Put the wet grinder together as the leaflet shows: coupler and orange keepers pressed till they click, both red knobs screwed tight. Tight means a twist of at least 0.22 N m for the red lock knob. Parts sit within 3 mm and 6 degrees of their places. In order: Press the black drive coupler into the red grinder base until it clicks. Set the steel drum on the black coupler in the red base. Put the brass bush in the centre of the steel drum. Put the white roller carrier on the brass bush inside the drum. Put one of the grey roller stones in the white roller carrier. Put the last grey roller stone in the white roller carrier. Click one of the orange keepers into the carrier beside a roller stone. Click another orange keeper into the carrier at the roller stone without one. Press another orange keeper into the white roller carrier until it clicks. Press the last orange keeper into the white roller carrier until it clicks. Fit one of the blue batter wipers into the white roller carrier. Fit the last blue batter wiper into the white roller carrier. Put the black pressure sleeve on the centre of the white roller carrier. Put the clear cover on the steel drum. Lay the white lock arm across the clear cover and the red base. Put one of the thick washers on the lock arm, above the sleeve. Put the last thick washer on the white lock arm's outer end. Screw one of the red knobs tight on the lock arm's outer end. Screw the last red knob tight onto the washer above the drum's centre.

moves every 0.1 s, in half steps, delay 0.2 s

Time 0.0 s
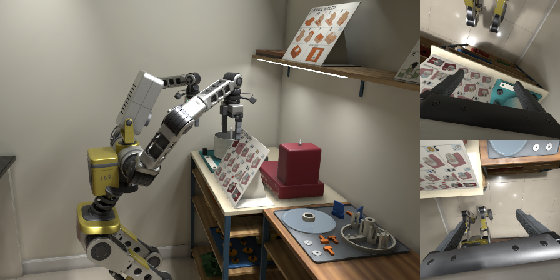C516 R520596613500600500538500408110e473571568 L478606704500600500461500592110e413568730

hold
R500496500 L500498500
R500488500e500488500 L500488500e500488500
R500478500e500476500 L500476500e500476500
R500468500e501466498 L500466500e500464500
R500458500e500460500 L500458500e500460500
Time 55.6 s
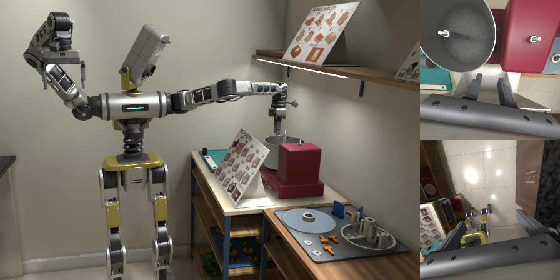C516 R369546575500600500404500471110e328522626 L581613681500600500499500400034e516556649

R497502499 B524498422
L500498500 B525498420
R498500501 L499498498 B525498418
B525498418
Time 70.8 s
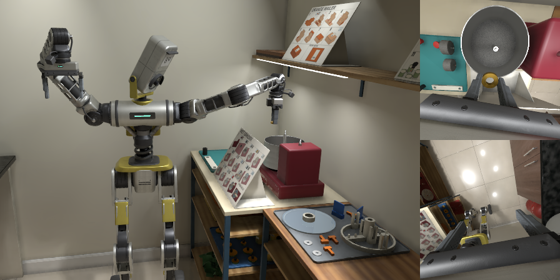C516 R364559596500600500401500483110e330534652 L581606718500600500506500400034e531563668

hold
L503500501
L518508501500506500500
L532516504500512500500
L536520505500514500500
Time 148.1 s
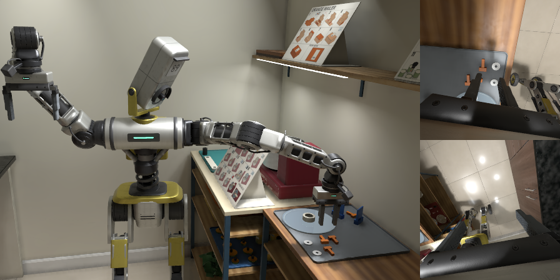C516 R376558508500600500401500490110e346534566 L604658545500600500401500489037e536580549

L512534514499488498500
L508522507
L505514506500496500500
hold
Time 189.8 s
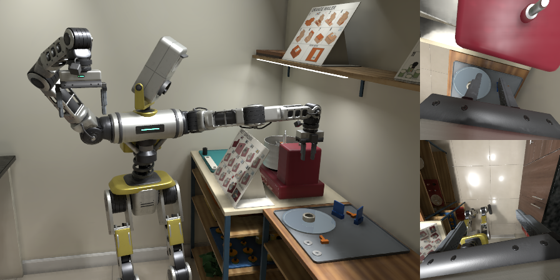C516 R405558524500600500409500459110e359534571 L608630647500600500597500525036e543575615

B506500489
B516500473
R499502496 L499500494 B527499455
R499504494 L500500490 B534498443
R497502496 B536498439
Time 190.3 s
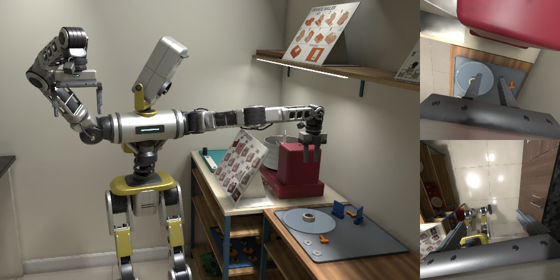C516 R399558521500600500406500466110e356534570 L610630628500600499598500518036e543575602

B533498444
B526499457
B515500474
L500500506
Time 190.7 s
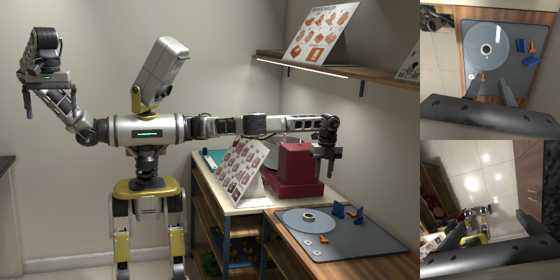C516 R383559514500600500402500481110e349534570 L610630584500600500600500502036e539575570

R504498505 L501500508
hold
hold
hold
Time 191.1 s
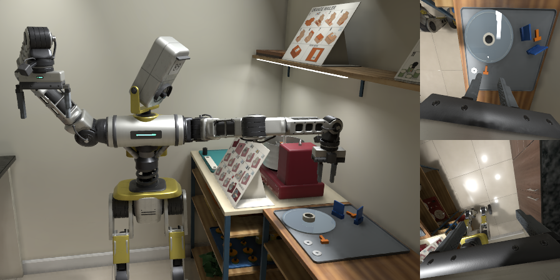C516 R382558514500600500401500483110e349534570 L609630582500600500600500501036e539575568

hold
hold
L500518489500498500508
L498538479
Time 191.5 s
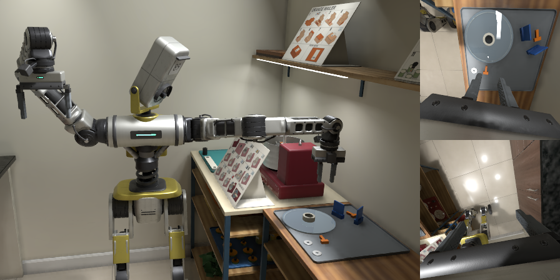C516 R382558514500600500401500483110e349534570 L609630582500600500600500501036e539575568

L497560467500496500500
L498574458500494500500
L497590451500492500500
L497596450500492500500
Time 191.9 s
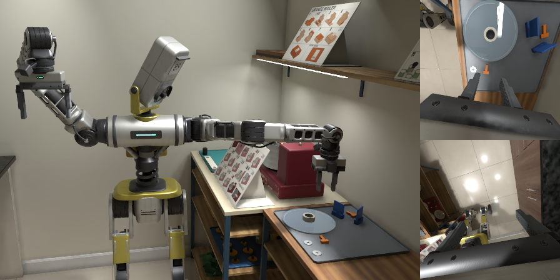C516 R382559514500600500401500483110e349534570 L609642575500600500600500504044e538581565

L496588454500494500500
L496572463500494500500
L498554473
L499540481499498498500
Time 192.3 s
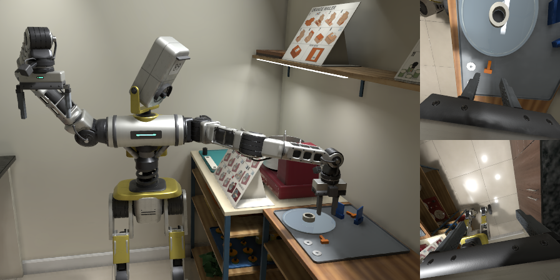C516 R382558514500600500401500483110e349534570 L608660566500600500600500509044e537592564

L499526487499498498500
L498514490
L500506496
hold
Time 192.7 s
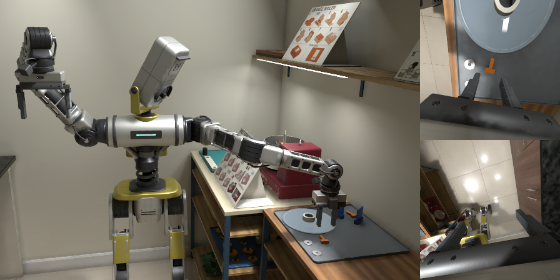C516 R382559514500600500401500483110e349534570 L608667562500600500599500511044e537596564

hold
L500500500
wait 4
L499500503
hold
hold
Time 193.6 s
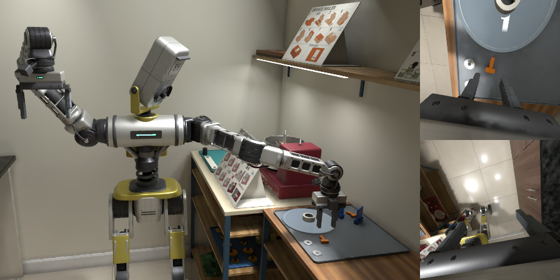C516 R382559514500600500401500483110e349534570 L608667562500600500599500511044e537596564

hold
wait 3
L502518499
L501538497
L501554497501498502500
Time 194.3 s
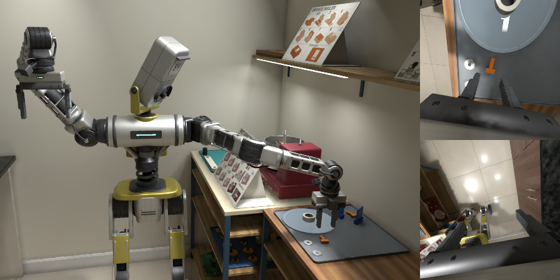C516 R382559514500600500401500483110e349534570 L608668562500600500599500510044e538597564

L501556497
L502550499
L500538500
L500524500
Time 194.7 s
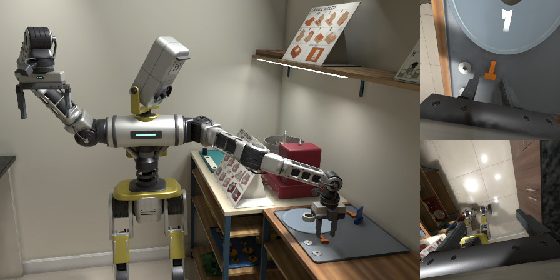C516 R382558514500600500401500483110e349534570 L608679562499600500599501511044e540604567

L500514500
L500508500
hold
hold
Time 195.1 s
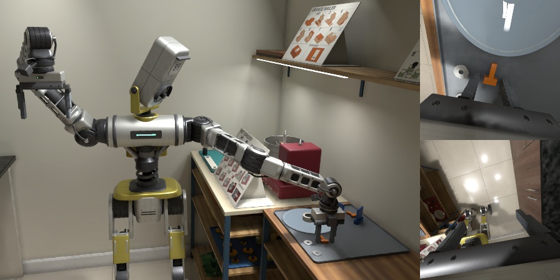C516 R382559514500600500401500483110e349534570 L608683562500600500599500511044e540606568

hold
L500500500500500500497
hold
L500500500500500500497
hold
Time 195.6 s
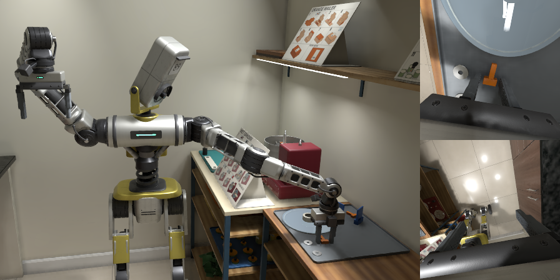C516 R382559514500600500401500483110e349534570 L608683562500600500599500511041e540606568

L500500500500500500497
hold
L500500500500500500497
hold
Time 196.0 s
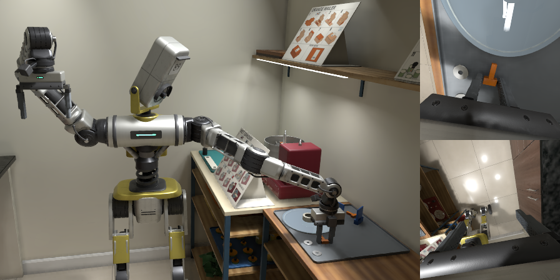C516 R382559514500600500401500483110e349534570 L608683562500600500599500511035e540606568

L500500500500500500497
hold
L500500500500500500497
hold
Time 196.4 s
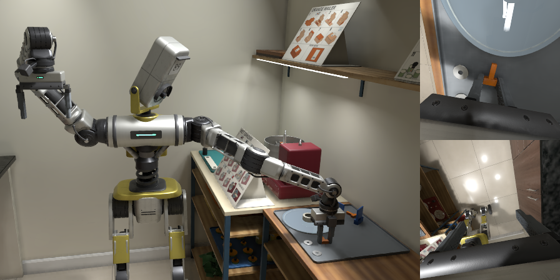C516 R382559514500600500401500483110e349534570 L608683562500600500599500511028e540606568

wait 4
L499478503
L499456507
L495434519500498500500
L490420534500494500500
L487406547500492500500
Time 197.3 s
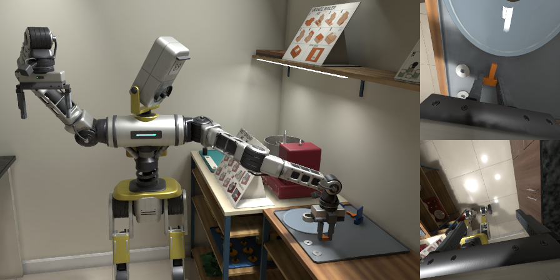C516 R382559514500600500401500483110e349534570 L608677563500600500599500511028e538601565

L484396556500492500500
L484394561500492500500
L482394561500490500500
L482394561501490502500
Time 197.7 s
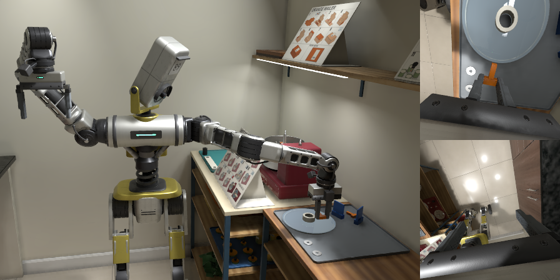C516 R382559514500600500401500483110e349534570 L605657574500600500599500517028e535587562

L482394561501490502500
L484398562503492501500
L484402562502492499500
L486414555500492500500
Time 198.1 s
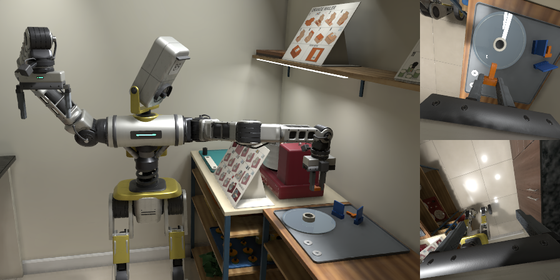C516 R382559514500600500401500483110e349534570 L601634587500600499597500524028e533575563

L487430547
L490448534501496502500
L495462524
L497476514500498500500
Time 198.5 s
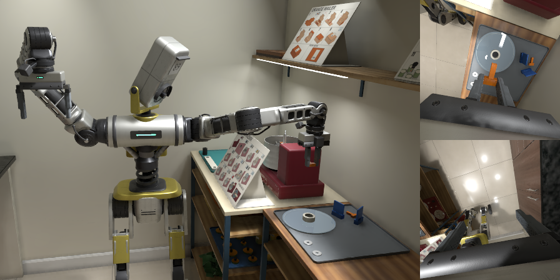C516 R382558514500600500401500483110e349534570 L598617598500600499596500528028e533566567

L497486510
hold
L501498502
hold
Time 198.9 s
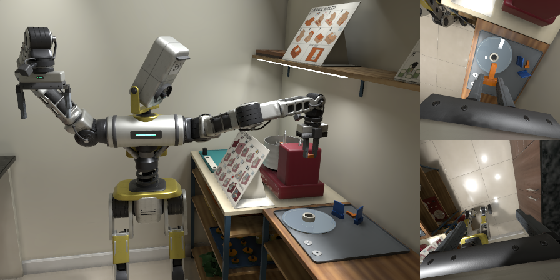C516 R382558514500600500401500483110e349534570 L597612601500600499595500530028e534565568

L500500500
B499500501
B491500507
B478500518
B463499530
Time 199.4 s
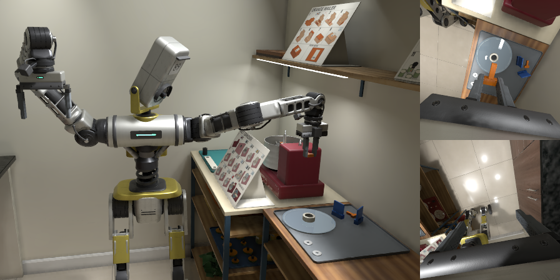C516 R382559514500600500402500483110e349534571 L597612601500600500595500530028e534565570

R501496508 L499500509500498500500 B451498539
R501498504 L500498506 B443498545
B441498548
L501500502 B444497546
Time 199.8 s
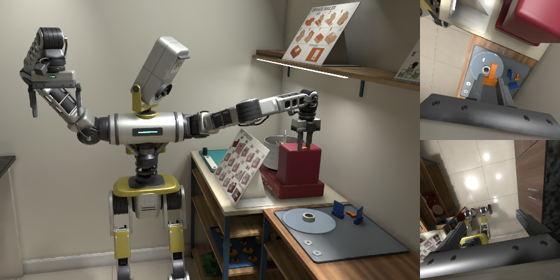C516 R390559526500600500404500473110e351534580 L595612633500600500592500539028e535565599

B452498539
B464499529
L501500494 B479500518
R499502496 L503500491
